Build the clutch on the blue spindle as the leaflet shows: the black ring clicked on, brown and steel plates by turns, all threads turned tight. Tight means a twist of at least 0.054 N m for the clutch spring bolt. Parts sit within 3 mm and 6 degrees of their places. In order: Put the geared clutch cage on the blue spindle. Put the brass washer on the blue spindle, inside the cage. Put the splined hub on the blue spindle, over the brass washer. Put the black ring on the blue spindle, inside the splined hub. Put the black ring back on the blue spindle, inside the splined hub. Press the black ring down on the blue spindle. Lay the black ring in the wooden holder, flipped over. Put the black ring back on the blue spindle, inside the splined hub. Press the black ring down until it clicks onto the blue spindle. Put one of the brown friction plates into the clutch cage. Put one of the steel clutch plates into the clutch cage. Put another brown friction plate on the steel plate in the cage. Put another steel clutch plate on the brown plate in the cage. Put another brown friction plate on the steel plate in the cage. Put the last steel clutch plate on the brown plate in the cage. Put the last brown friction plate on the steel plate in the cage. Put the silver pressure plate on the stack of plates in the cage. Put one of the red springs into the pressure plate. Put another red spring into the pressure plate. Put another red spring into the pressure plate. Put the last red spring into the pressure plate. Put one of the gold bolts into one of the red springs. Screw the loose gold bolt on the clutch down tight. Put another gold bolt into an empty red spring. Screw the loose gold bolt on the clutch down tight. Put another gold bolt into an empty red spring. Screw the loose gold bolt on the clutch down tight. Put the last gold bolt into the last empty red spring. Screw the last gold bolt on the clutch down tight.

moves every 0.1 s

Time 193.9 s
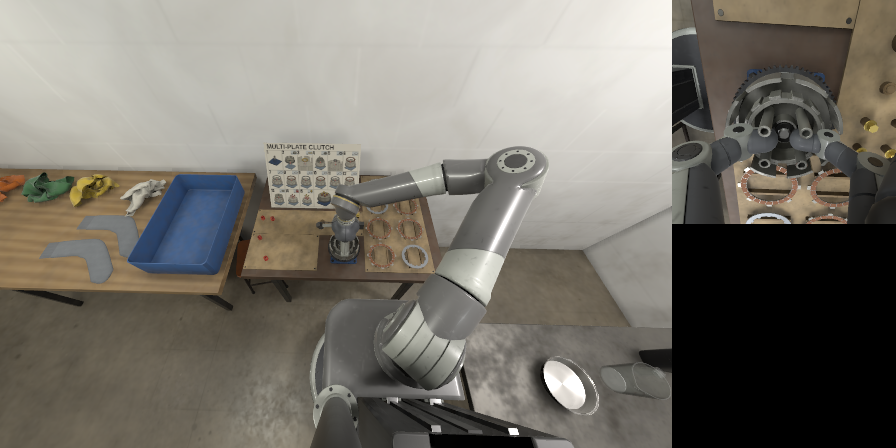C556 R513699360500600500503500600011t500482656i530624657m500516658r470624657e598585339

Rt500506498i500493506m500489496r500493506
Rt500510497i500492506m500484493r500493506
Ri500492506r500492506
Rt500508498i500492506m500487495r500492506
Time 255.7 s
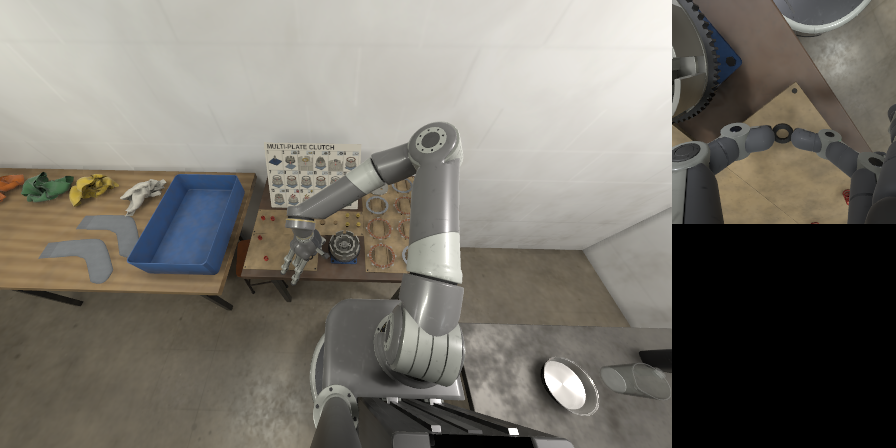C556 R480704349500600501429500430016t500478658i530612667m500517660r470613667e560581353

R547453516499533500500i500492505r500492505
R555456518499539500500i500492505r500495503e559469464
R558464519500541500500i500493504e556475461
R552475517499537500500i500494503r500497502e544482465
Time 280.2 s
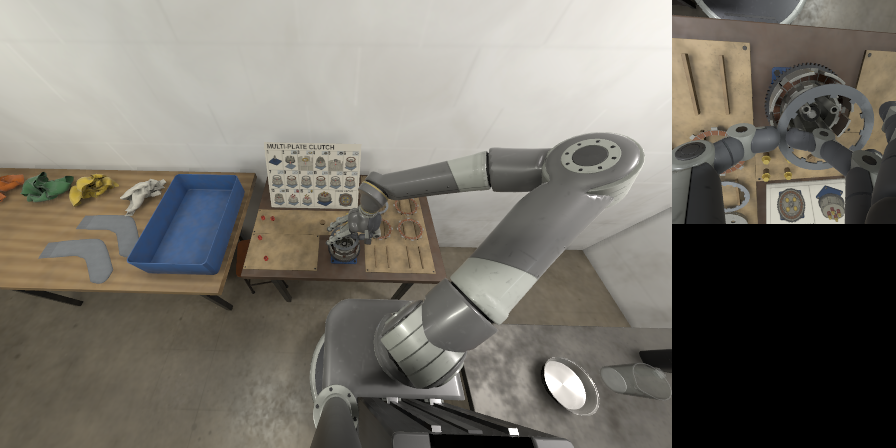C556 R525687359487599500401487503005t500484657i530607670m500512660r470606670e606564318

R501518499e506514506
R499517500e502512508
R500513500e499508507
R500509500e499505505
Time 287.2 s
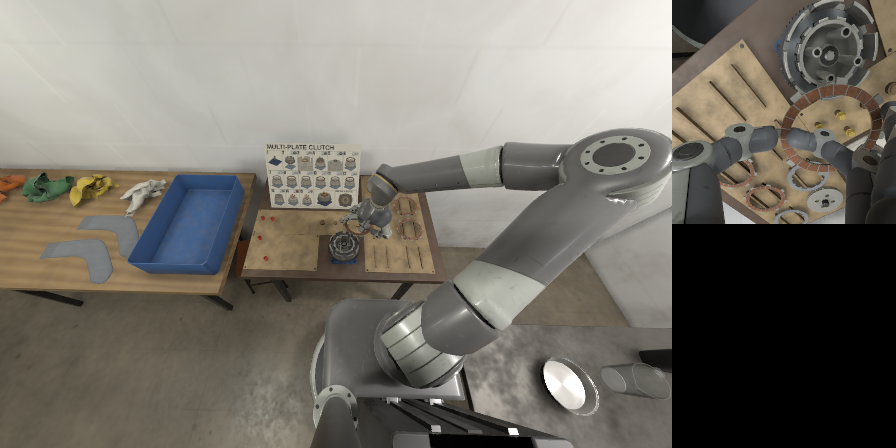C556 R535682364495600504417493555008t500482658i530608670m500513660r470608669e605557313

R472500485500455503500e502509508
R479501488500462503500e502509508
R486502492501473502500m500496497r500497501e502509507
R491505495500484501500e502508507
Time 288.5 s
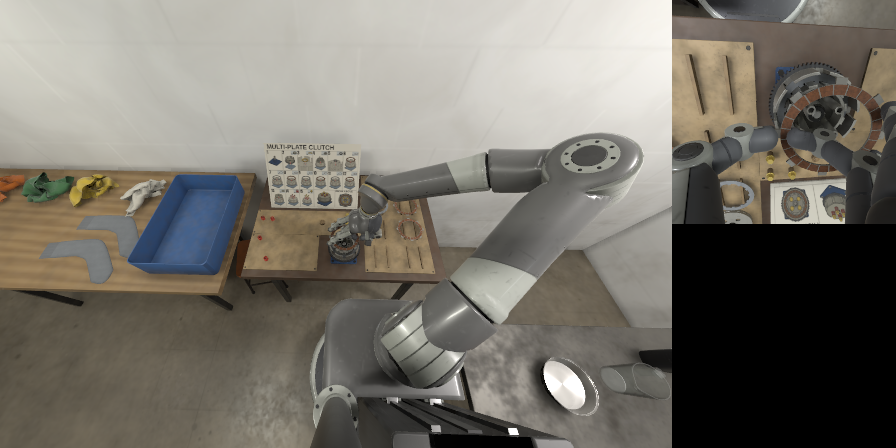C556 R526688359490599502401490504008t500482658i530608670m500513660r470607669e605564319

R500516499
R500517500
R501515500
R500511500
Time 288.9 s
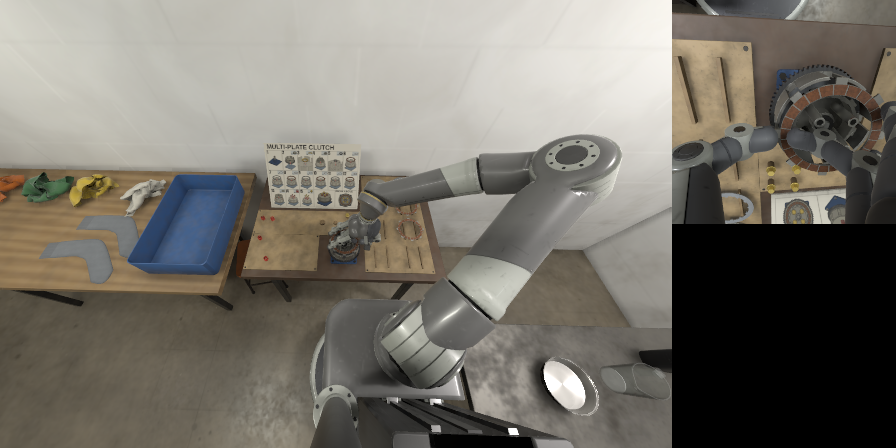C556 R526695359490599502401490504008t500482658i530608670m500513660r470607669e604567322

R500507500
R500505500500501500500
R500503500
hold
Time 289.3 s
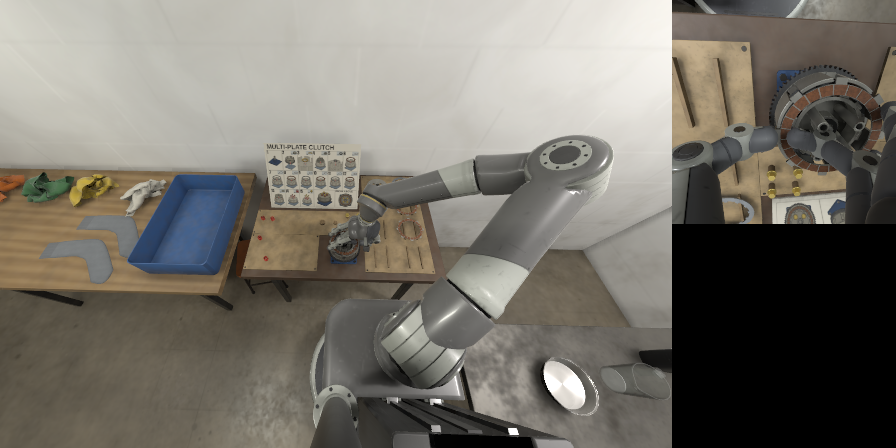C556 R526697359490599502401490505008t500482658i530608670m500513660r470607669e604568324

hold
Rt500501500i500498501r500498501
Ri500499500m500499499r500499500
Rt500499500i500501500m500501500r500500501
Rt500498500i500500501m500503500r500500501
Rt500496500i500499501m500504500r500499500
Rt500495500m500505500r500499500
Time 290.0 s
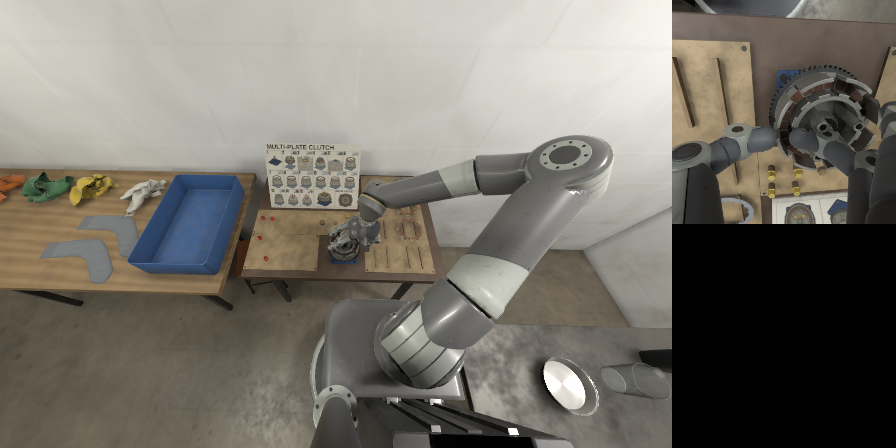C556 R526697359490599502401490505014t500479658i530608670m500516660r470607670e604568324

Rt500495500i500507494m500507500r500508494
Ri500512491r500511493
Ri500514490r500511493
Ri500510492r500509494
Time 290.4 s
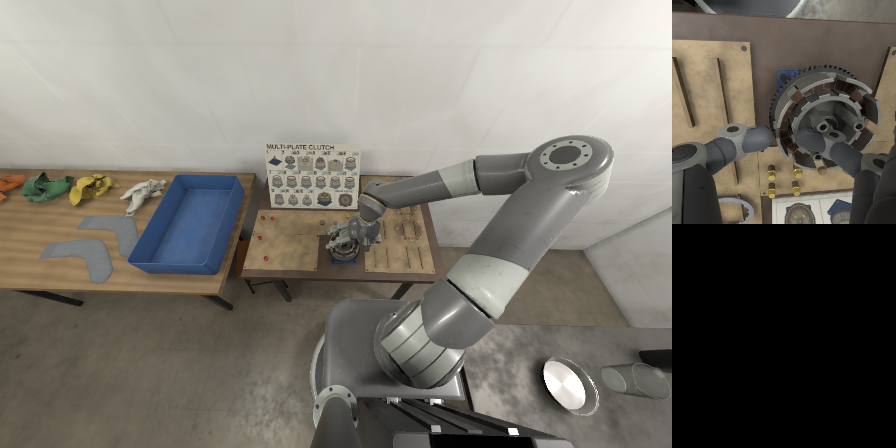C556 R526697359490599502401489505023t500476657i530620661m500522661r470618662e604568324

R500499500i500506495r500507494
R500493500
R500486500r500502498e503494492
R501479500500502500500i500501499r500503497e503490488
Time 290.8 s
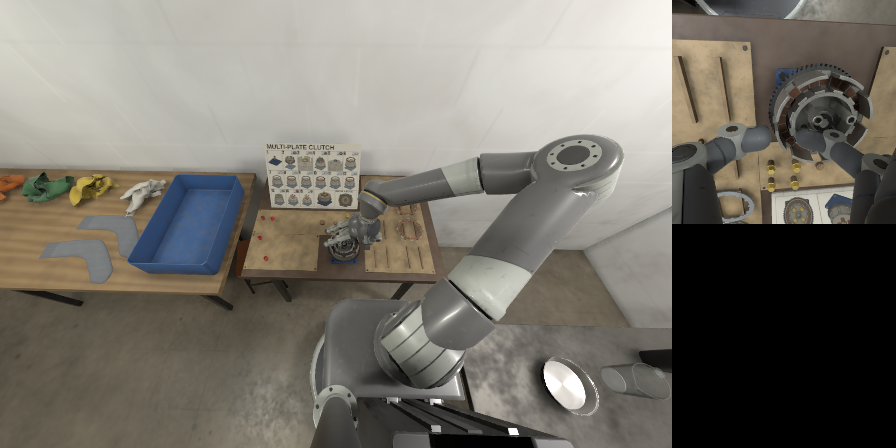C556 R526693359490599502401489506024t500475658i530624658m500522661r470620661e605567322

R504478502500505499500r500503497e503487486
R509485508500514499500r500505496
R516494515499525498500
R523499525498536498500r500505496
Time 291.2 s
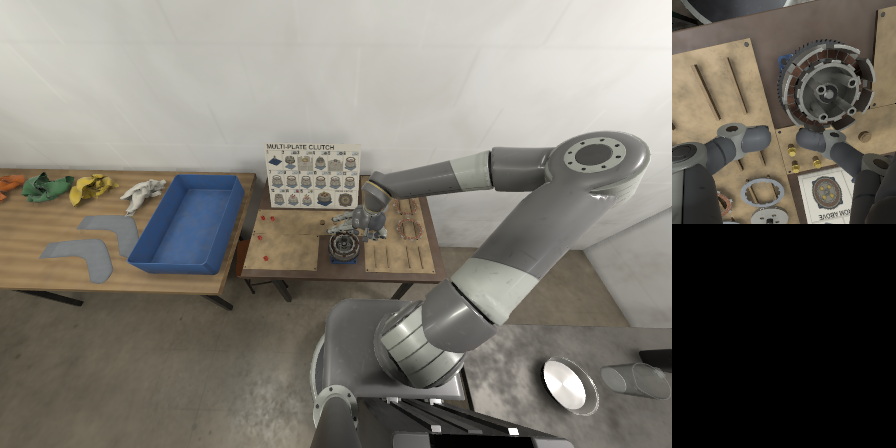C556 R531687364493600504406492534024t500475658i530624657m500522661r470622659e605562317

R528500534498545498500r500504496e500501501
R531500544498548498500r500502498e499506507
R532501553498548497500e495510515
R530503561497547498500e492516523
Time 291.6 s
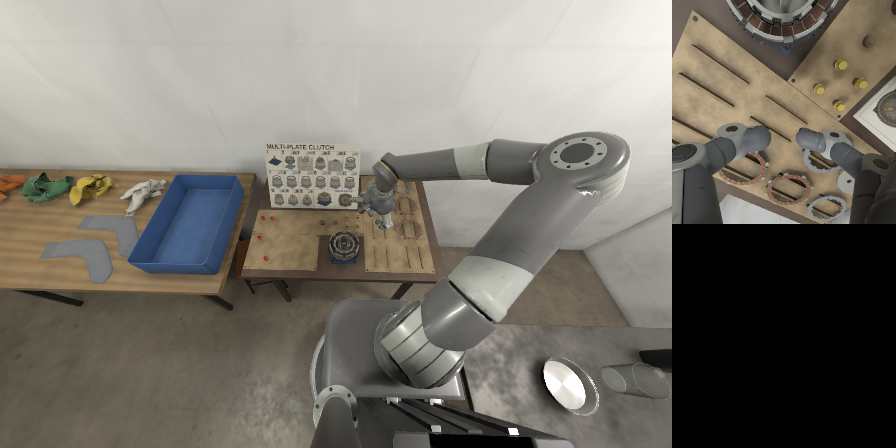C556 R545687385499600503454497588024t500475658i530624657m500522661r470624657e604564321

R528507563497545499500e490522527
R523518553498536499500e490527528
R515528539499525499500e492529525
R507535522500513499500e495527520
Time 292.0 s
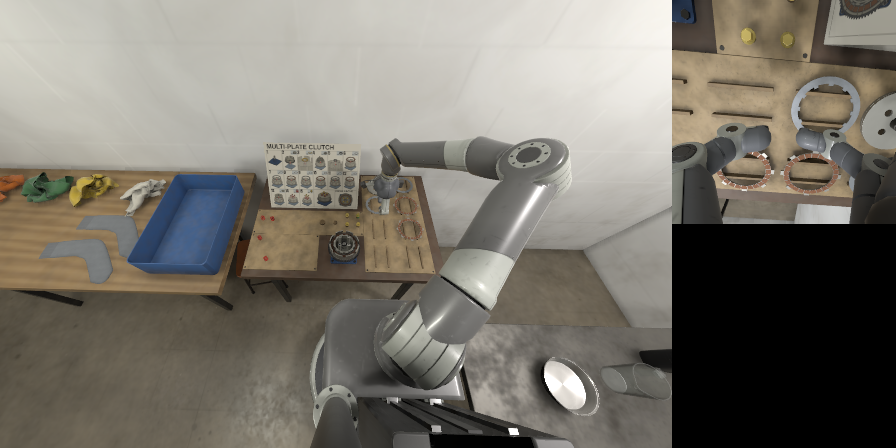C556 R554696406500600499502501600024t500475658i530625657m500522661r470625657e600576333

R502537508501504500500e499523513
R500529501e501516507
R500518499e501510504
R499508499e501504501
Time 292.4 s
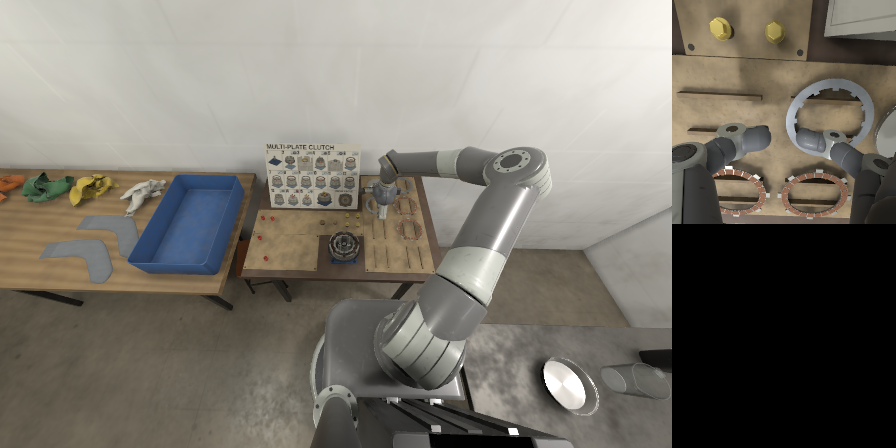C556 R555707407500600499503501600024t500475658i530625657m500522661r470625657e600584337

hold
hold
hold
R500503501t500492500m500508499
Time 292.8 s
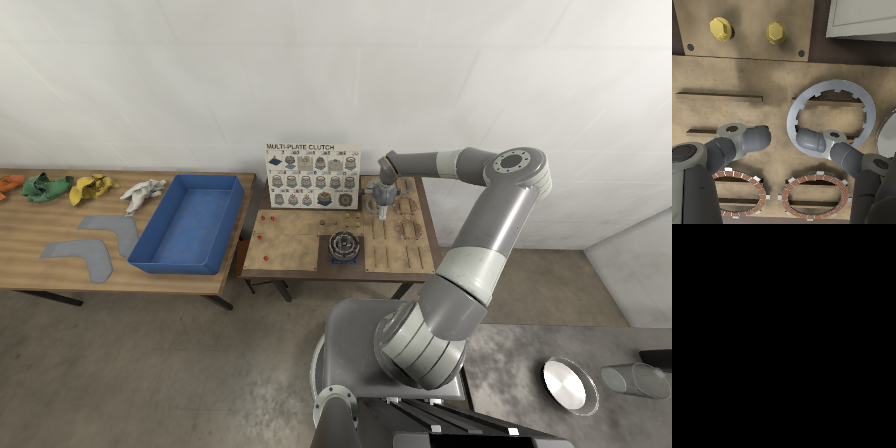C556 R554708406500600500503500600025t500475658i530625657m500523661r470625657e600584337

R499507501t500491500m500510499
R499510500
R500511500m500504500
R500510500
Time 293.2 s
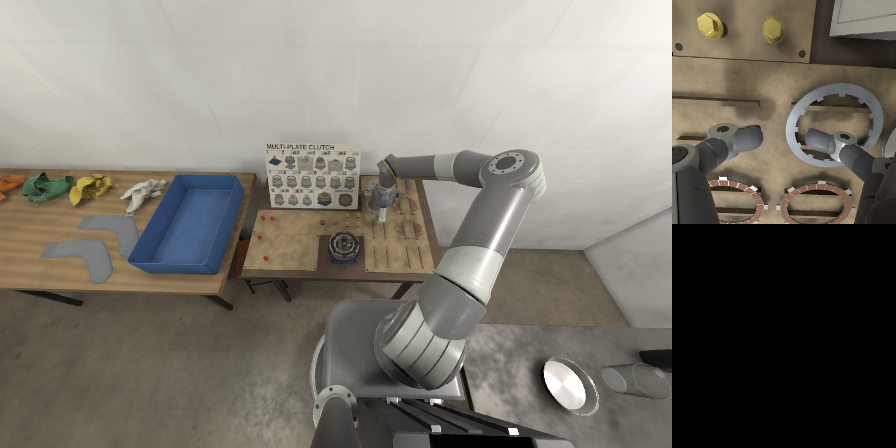C556 R554712407500600500503500600042t500467657i530625657m500532660r470625657e599587339

R499508500
R499506500
R500504500
hold
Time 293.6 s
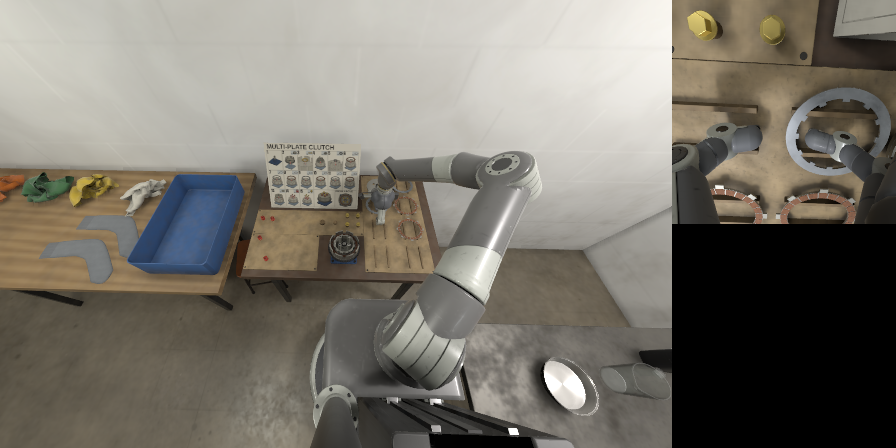C556 R554714407500600500503500600043t500466658i530625657m500532660r470625657e599589339

hold
hold
Rt500508500m500495500
hold
hold
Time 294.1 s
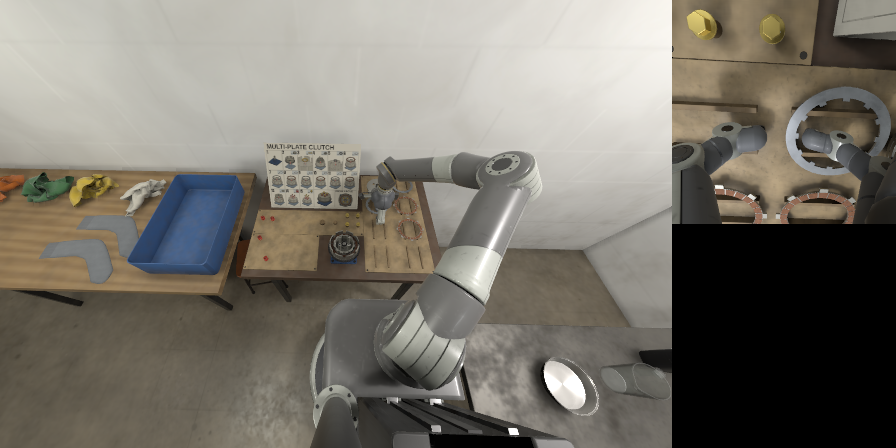C556 R554714407500600500503500600033t500472658i530625657m500528660r470625657e599589339

Rm500495500
Rm500495500
Rt500502500
Rt500502500m500495500
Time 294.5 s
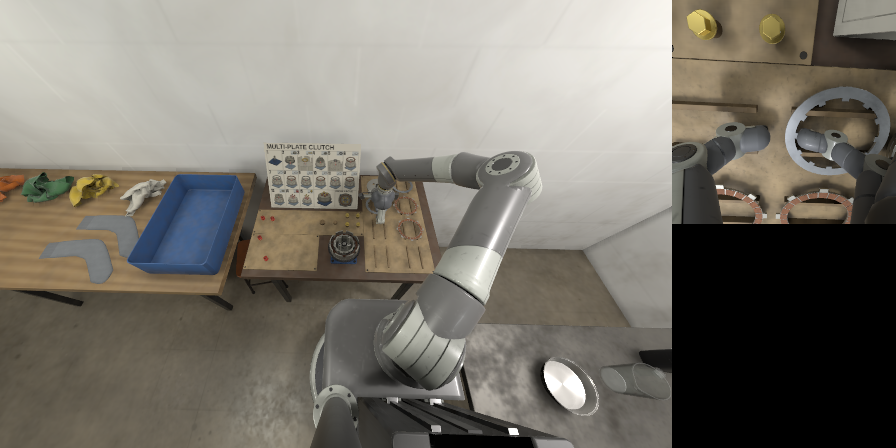C556 R554714407500600500503500600026t500474658i530625657m500523660r470625657e599589339

Rt500503500m500495500
Rt500503500m500495500
Rt500504500m500495500
Rt500504500m500495500
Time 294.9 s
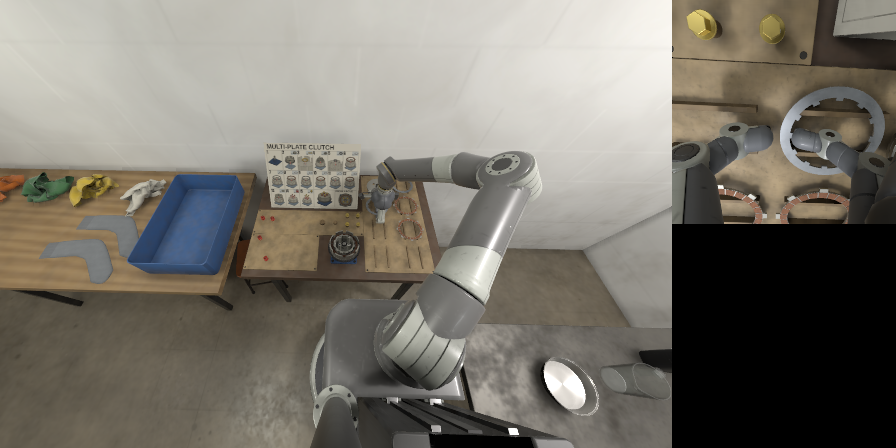C556 R554714407500600500503500600017t500477658i530625657m500517660r470625657e599589339

Rt500504500m500495500
Rt500504499m500495500
Rt500504499m500495500
Rt500504500m500495500
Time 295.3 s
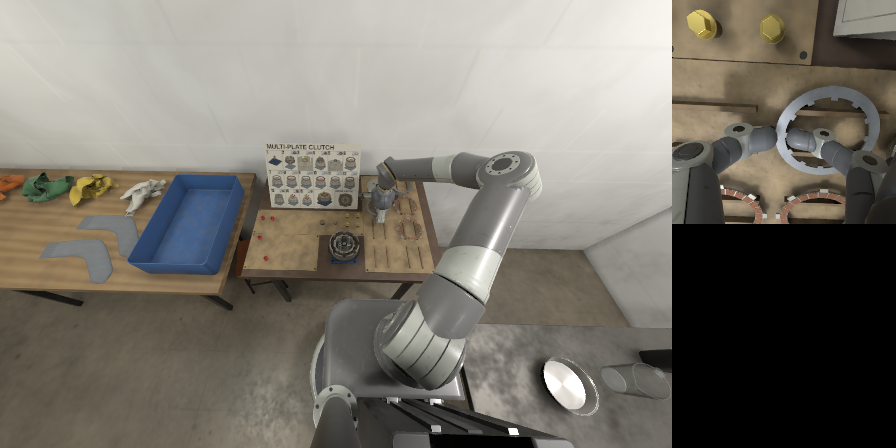C556 R554714407500600500503500600008t500481658i530625657m500512660r470625657e599589339

Rt500499500m500499500
Rt500501499i500498502m500497498r500498502
Rt500502498i500493506m500495497r500493506
R500497500i500493506m500496497
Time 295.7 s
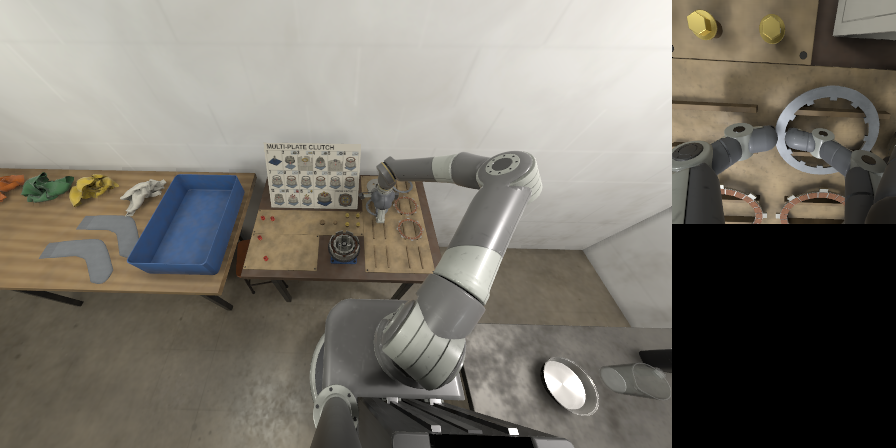C556 R554714407500600500503500600006t500482657i530621660m500511659r470621660e599589339

R500490500t500503499i500492506m500495498r500493506
R500478500t500503499i500492506r500493505e502488494
R500464500i500492506e502479490
R499454497500498500500i500493505m500495497e500472487
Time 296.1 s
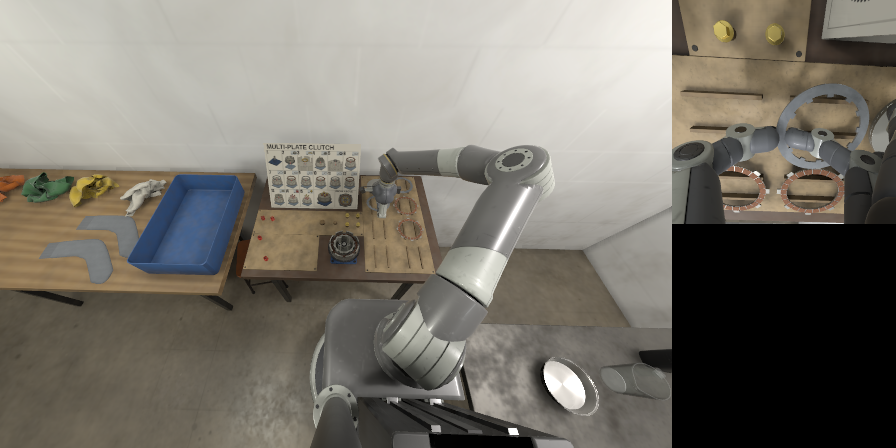C556 R554702407500600500502500600005t500483657i530612667m500511660r470613666e600583337

R496451494500495499500r500495503e500469484
R491454486501487500500t500502500r500494504e500470482
R484461475501475500500e502471479
R477473463501465500500
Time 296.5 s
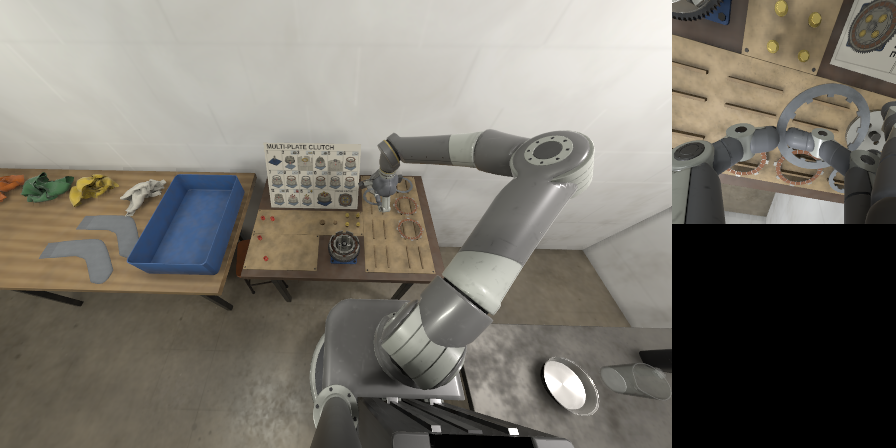C556 R549683398500600502474498597005t500483657i530609669m500511660r470608670e600569328

R471486454501457501500i500498501
R467495448501453501500e506487483
R467499446501452502500e507493486
R468501448501452502500e506495490
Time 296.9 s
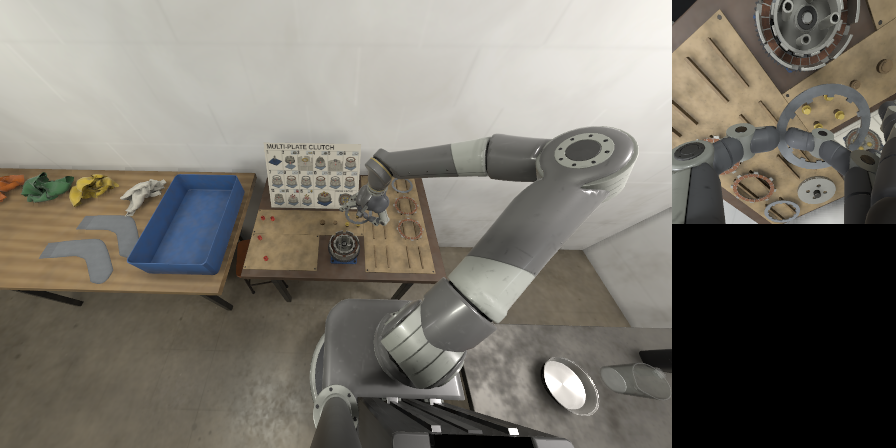C556 R535681375496600504417495555005t500483657i530606670m500511661r470607670e602562320

R470501453500455502500e504498494
R475501461499462502500
R482502472499472502500
R489506483499484502500
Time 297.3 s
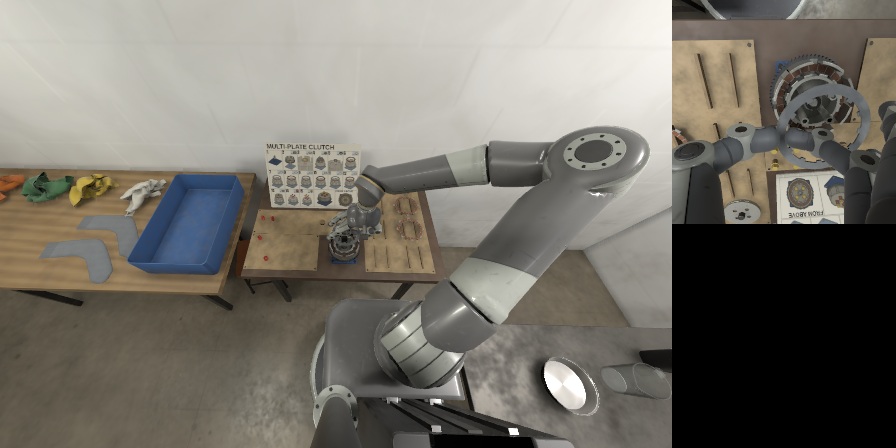C556 R525682360493600501400493506005t500483657i530606670m500511661r470607670e603560318

R495510493499494501500
R499509499
R500504500500500500500
hold
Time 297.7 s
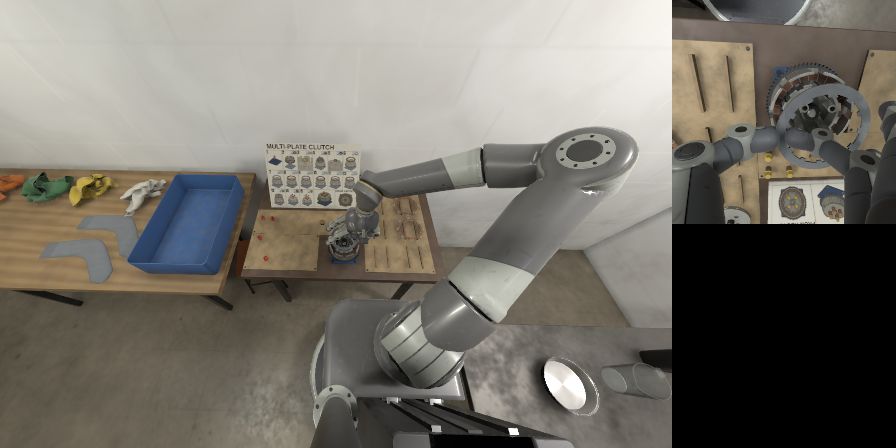C556 R524685359493600500400493503005t500483657i530606670m500511661r470607670e602562320

hold
hold
R501505500500501504500
R502511499499502507500t500501500m500494496
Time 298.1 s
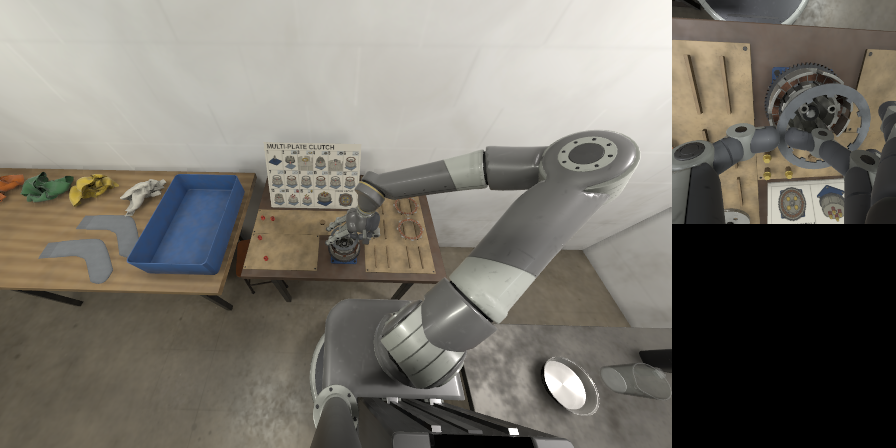C556 R524686359489599500401489504005t500483657i530606670m500511661r470607670e604563320

R503516499e514517501
R501518500500500502500
R499516500
R500513499
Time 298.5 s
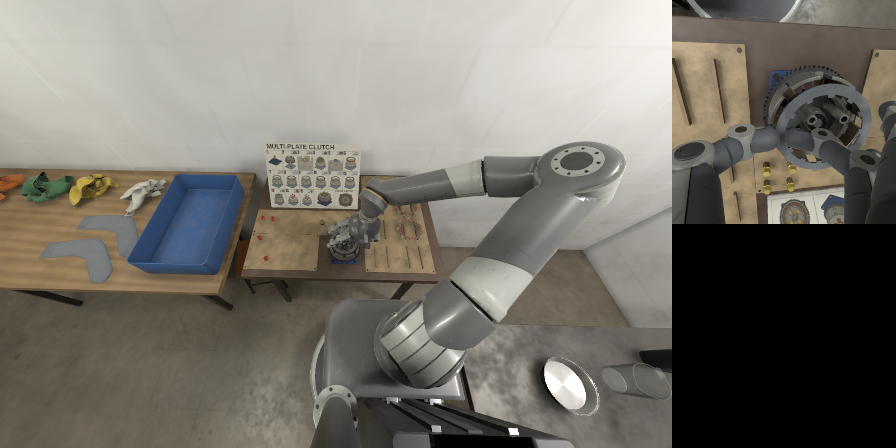C556 R525694359486599500401486505005t500483657i530606670m500511660r470607670e607569321

R501509500
R500506500
R499504500
R500503500
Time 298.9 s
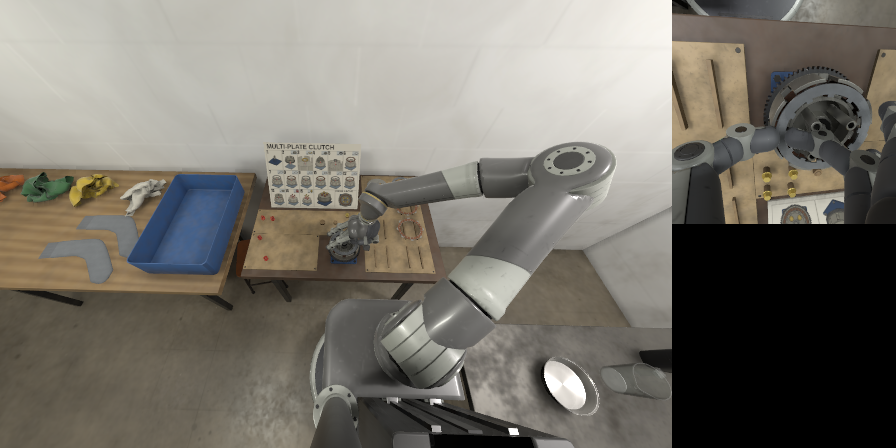C556 R525696359486599500401486505005t500483657i530606670m500511660r470607670e607571323

hold
hold
Rm500495497
Rm500498499
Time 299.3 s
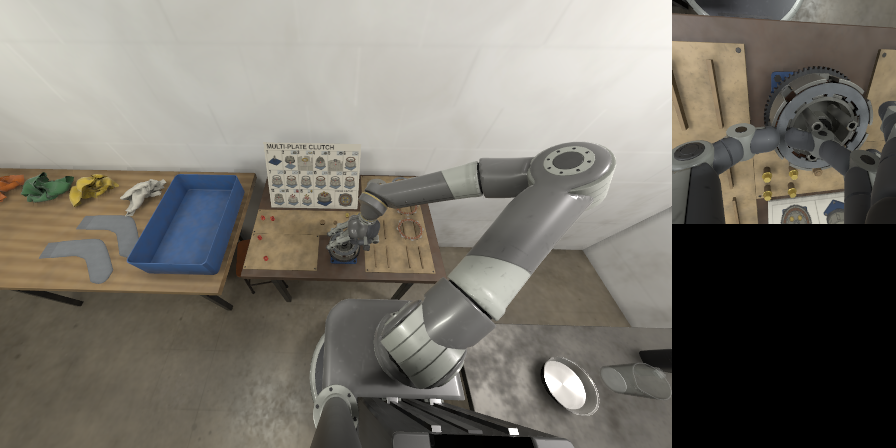C556 R525696359486599500401486505004t500483657i530606670m500511661r470607670e607571323

Rt500499500m500501500
Rt500497500m500502500
Rt500496500m500504499
Rt500494501m500505500
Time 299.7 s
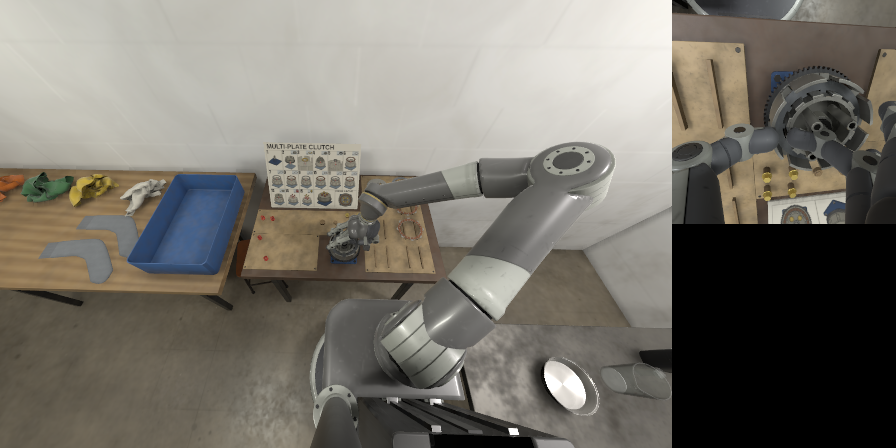C556 R525696359486599500401486505009t500482656i530606670m500514660r470607670e607571323

Rt500489502i500509494m500510500r500509494
Rt500489502i500513491m500508500r500513491
Rt500489503i500514490r500514490
Rt500495502i500510492r500509492
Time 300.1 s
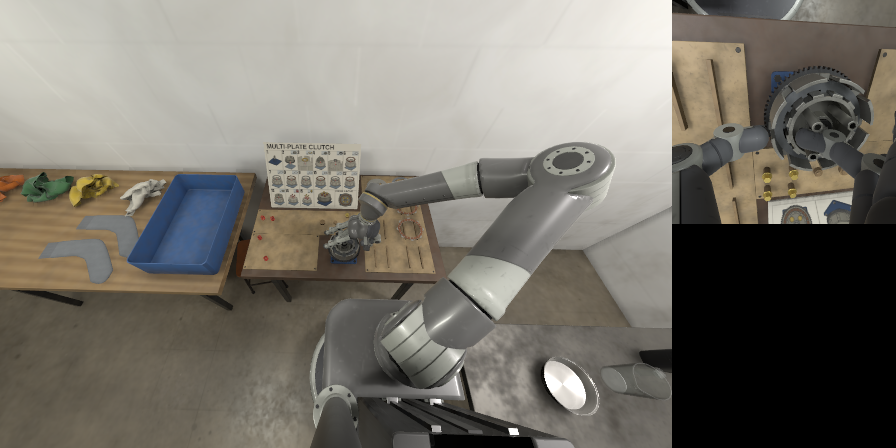C556 R525697359486599500401486505028t500471658i530620661m500522660r470620661e607571323

R500499500t500502501i500506495r500505495
R500492500t500505500r500503497
R500485500i500502498r500503498
R501479500
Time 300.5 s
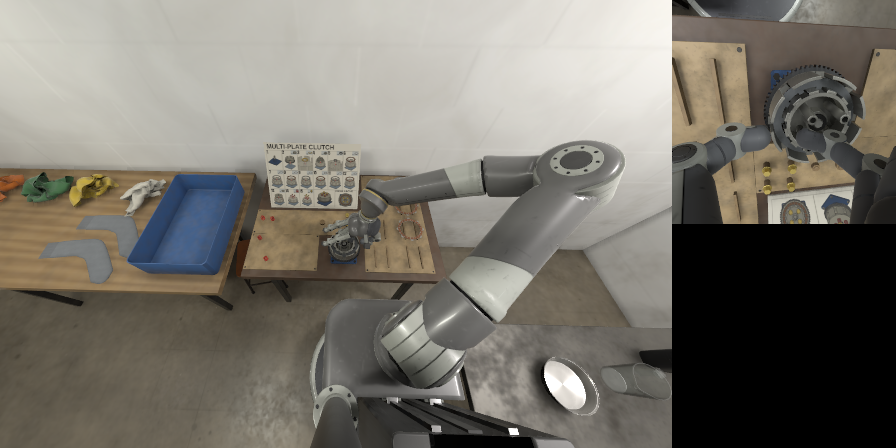C556 R525692359486599500401486505025t500475658i530624658m500523660r470625657e607569322

R505476503e504489486
R513483510e508495487
R524494519500500499500e509501490
R535499529e511506491
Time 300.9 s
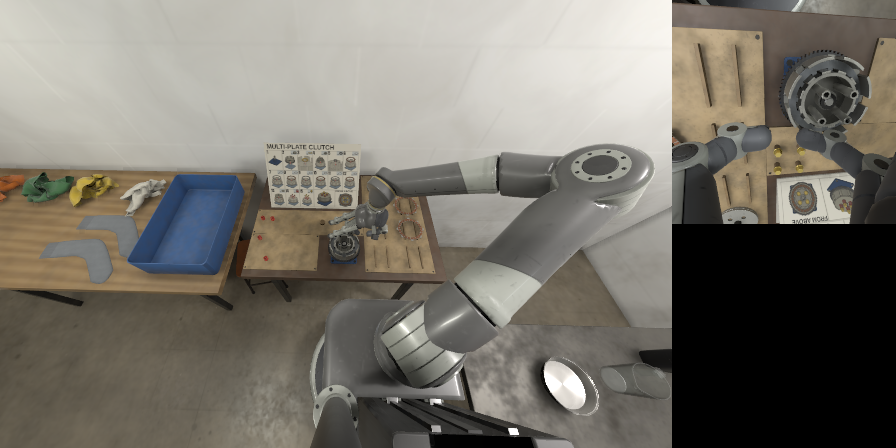C556 R533686365487599500401487505024t500475658i530625657m500523660r470625657e610566316

R544500535e513507490
R550500538500500499500e511508493
R550500539500500498500e509509497
R550501540e506510500
